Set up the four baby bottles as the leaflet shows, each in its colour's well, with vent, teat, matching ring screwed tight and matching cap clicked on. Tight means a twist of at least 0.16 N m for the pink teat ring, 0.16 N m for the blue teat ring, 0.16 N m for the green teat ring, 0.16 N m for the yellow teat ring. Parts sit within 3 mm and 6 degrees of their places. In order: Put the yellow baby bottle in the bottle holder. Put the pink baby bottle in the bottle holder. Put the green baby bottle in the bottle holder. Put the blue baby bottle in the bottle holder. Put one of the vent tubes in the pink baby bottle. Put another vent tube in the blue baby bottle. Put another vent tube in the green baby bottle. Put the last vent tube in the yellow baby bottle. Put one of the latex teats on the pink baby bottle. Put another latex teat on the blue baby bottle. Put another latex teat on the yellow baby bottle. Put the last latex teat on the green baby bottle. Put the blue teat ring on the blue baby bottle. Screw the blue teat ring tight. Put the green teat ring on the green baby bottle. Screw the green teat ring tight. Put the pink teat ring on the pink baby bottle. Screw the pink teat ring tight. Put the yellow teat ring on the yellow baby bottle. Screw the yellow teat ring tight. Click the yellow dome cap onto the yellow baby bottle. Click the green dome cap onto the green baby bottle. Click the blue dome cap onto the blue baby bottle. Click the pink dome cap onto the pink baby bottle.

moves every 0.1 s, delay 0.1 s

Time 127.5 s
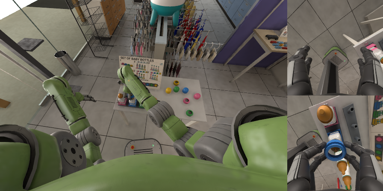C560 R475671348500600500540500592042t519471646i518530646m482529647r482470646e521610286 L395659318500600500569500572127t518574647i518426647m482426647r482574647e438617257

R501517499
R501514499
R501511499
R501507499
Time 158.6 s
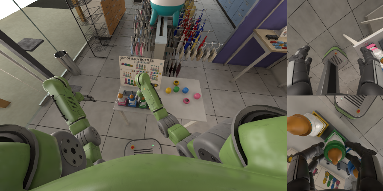C560 R499680345500600500431500427054t518465646i518535647m482536646r482464647e534631277 L395659318500600500569500572127t518574647i518426647m482426647r482574647e438617257

R501500499500445500500
R501499499500445500500
R501499499500447500500
R501500499500455501500
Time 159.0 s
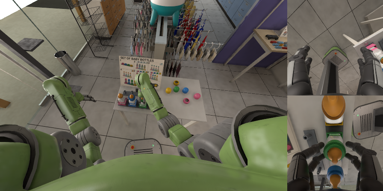C560 R499680344500600500506500400054t518465646i518535647m482536646r482464647e534629277 L395659318500600500569500572127t518574647i518426647m482426647r482574647e438617257

R501500499500466501500
R501499499500482500500
R501499499501494500500
hold
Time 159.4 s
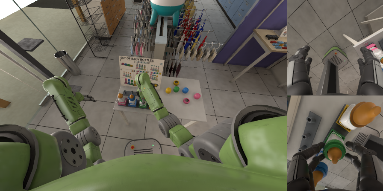C560 R499681344500600500546500411054t518465646i518535647m482536646r482464647e535628276 L395659318500600500569500572127t518574647i518426647m482426647r482574647e438617257

hold
R500500500t500502501i500497500m500497500r500503500
Rt500504501i500495500m500495500r500505500
R501500499t500505500i500495500r500505500
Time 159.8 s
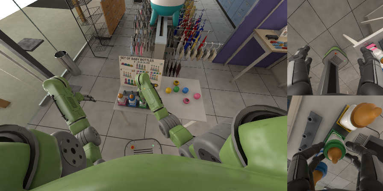C560 R499681345500600500546500411050t518467647i518533647m482534647r482466647e534629277 L395659318500600500569500572127t518574647i518426647m482426647r482574647e438617257

R501500499500502500500t500505500i500495500m500495500r500505500
R501500499500513500500t500501500i500499500m500495500r500505500
R501500499500526500500m500495500r500501500
R501500499500541500500t500504499i500494499m500496499r500505499
